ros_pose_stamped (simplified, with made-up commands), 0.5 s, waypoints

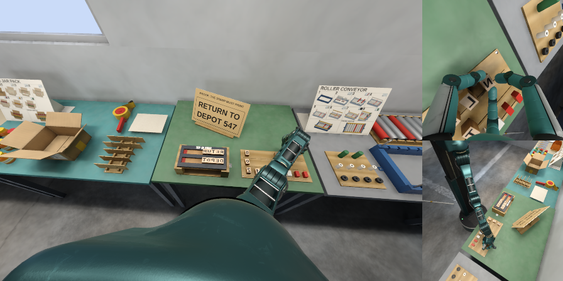R 627 -327 863, 7 -54 -84, -80 -53 27, 25, tips 0 -24 152, 12 7 148, -21 12 152. Base. Camera 101 20 1554, 57 16 -81, 27 -96 0
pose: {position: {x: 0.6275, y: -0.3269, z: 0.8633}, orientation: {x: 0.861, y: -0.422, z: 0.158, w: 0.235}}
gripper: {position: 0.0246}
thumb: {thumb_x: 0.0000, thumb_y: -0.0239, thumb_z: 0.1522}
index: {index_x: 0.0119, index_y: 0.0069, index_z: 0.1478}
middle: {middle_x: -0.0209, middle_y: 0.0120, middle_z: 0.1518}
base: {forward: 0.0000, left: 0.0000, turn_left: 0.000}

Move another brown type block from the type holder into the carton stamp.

pose: {position: {x: 0.6211, y: -0.3072, z: 0.8959}, orientation: {x: 0.861, y: -0.422, z: 0.158, w: 0.235}}
gripper: {position: 0.0098}
thumb: {thumb_x: 0.0000, thumb_y: -0.0159, thumb_z: 0.1493}
index: {index_x: 0.0123, index_y: 0.0075, index_z: 0.1483}
middle: {middle_x: -0.0116, middle_y: 0.0067, middle_z: 0.1481}
base: {forward: 0.0000, left: 0.0000, turn_left: -0.001}
